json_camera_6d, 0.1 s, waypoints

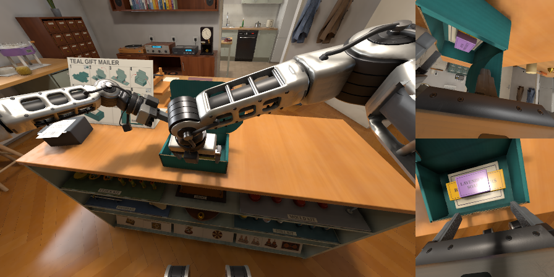R -31 59 437, 5 46 88, 99 9 -10, 110. L -119 -64 504, 80 31 52, -22 -65 73, 0. Base. Head 0 42. Camera 414, 0 -74 -67
{"right": {"position": [-0.031, 0.059, 0.437], "rotation": [0.126, -0.882, 0.455, 0.991, 0.090, -0.101], "gripper": 0.110}, "left": {"position": [-0.119, -0.064, 0.504], "rotation": [-0.563, 0.691, 0.453, -0.216, -0.652, 0.726], "gripper": 0.000}, "base": [0.000, 0.000, 0.000], "head": [0.002, 0.732]}

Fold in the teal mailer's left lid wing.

{"right": {"position": [-0.030, 0.066, 0.442], "rotation": [0.124, -0.875, 0.467, 0.991, 0.086, -0.100], "gripper": 0.110}, "left": {"position": [-0.106, -0.076, 0.516], "rotation": [-0.560, 0.692, 0.456, -0.213, -0.652, 0.727], "gripper": 0.000}, "base": [0.000, 0.000, 0.000], "head": [0.004, 0.729]}
